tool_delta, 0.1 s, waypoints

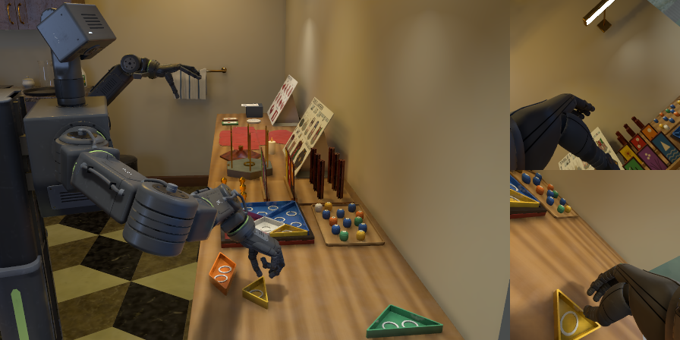R 22 544 920, 1 100 0, 100 -1 7, 14, tips 12 26 104, 20 53 105, 5 52 105, -9 33 55, -18 33 50. L -232 208 1573, 64 76 -2, -76 64 2, 81, tips 13 10 103, 18 -89 104, 3 -90 105, -11 -90 102, -24 -88 86. Base. Camera 606, 0 31 95, 100 0 0

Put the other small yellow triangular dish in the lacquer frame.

R499501514500500499501t500499500i500501500m500500500r500500500l501499499 L499500500499500500500 B500500499
